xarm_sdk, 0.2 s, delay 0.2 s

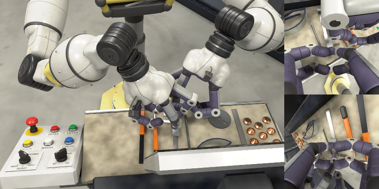R 821 -5 49, 26 45 -85, -44 -73 -52, 0, tips 0 0 234, 29 18 173, -29 18 173, -29 -18 173. L 769 30 28, 33 -50 -80, -53 -80 28, 0, tips 0 0 234, 29 -18 173, -29 -18 173, -29 18 173. Camera 1280 -198 815, -61 12 -78, 18 98 1
right.set_servo_cartesian([821.3, -5.0, 48.6, -148.5, 0.7, -30.6])
right.set_gripper_position(0)
right.move_thumb(0.0, -0.1, 234.3)
right.move_index(29.5, 18.0, 173.2)
right.move_middle(-29.5, 18.1, 173.4)
right.move_ring(-29.5, -18.1, 173.4)
left.set_servo_cartesian([768.7, 30.4, 28.3, 160.8, -31.9, -23.4])
left.set_gripper_position(0)
left.move_thumb(0.0, -0.1, 234.4)
left.move_index(29.5, -18.1, 172.9)
left.move_middle(-29.5, -17.9, 173.0)
left.move_ring(-29.5, 17.6, 173.0)

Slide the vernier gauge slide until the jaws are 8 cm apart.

right.set_servo_cartesian([821.2, -5.0, 46.6, -148.5, 0.7, -30.7])
right.move_thumb(-0.1, -0.2, 234.3)
right.move_index(29.5, 18.5, 173.8)
right.move_middle(-29.5, 18.7, 173.5)
right.move_ring(-29.5, -18.7, 173.4)
left.set_servo_cartesian([768.7, 30.5, 24.9, 160.8, -31.9, -23.4])
left.move_thumb(-0.1, 0.7, 234.2)
left.move_index(29.5, -18.7, 173.4)
left.move_middle(-29.5, -18.0, 172.9)
left.move_ring(-29.5, 17.7, 172.9)
